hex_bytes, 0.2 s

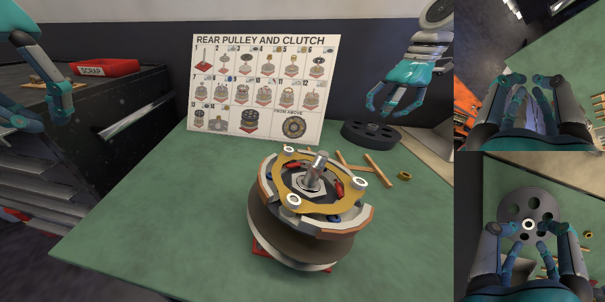R 452 177 413, 0 100 0, -65 0 -76, 38, tips 0 -26 123, 26 0 123, 0 26 123, -26 0 123. L -227 81 175, 1 100 0, -3 0 100, 18, tips 0 15 123, 15 0 123, 0 -16 124, -15 0 123. Base. Head -9 38. Camera 269, 0 62 79, 100 0 0

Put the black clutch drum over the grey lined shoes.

81D7A38BA8077FF81CB2B800800800800800800800800800800800800800800800800800800DB8800800800800800800800800800800800800800800800800800
